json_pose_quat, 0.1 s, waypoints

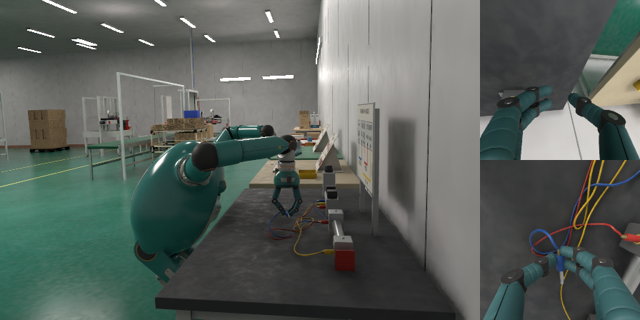R 433 -390 90, -2 0 -100, 99 14 -2, 6, tips 0 -12 144, 12 8 146, -12 13 146. L 491 383 142, 52 17 -84, -3 98 18, 24, tips 0 21 146, 12 -20 147, -12 -20 146. Base. Camera 370 -1772 438, -7 99 -12, 100 7 -3
{"right": {"position": [0.433, -0.390, 0.090], "rotation": [0.006, -0.657, -0.754, 0.005], "gripper": 0.006, "thumb": [0.000, -0.012, 0.144], "index": [0.012, 0.008, 0.146], "middle": [-0.012, 0.013, 0.146]}, "left": {"position": [0.491, 0.383, 0.142], "rotation": [0.270, 0.009, 0.958, 0.090], "gripper": 0.024, "thumb": [0.000, 0.021, 0.146], "index": [0.012, -0.020, 0.147], "middle": [-0.012, -0.020, 0.146]}, "base": [0.000, 0.000, 0.000]}

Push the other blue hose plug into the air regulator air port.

{"right": {"position": [0.433, -0.389, 0.090], "gripper": 0.000, "thumb": [0.000, 0.006, 0.135], "index": [0.012, -0.005, 0.139], "middle": [-0.012, -0.002, 0.140]}, "left": {"rotation": [0.267, 0.010, 0.959, 0.092], "gripper": 0.025, "thumb": [0.000, 0.022, 0.146], "middle": [-0.012, -0.020, 0.147]}, "base": [0.000, 0.034, 0.020]}
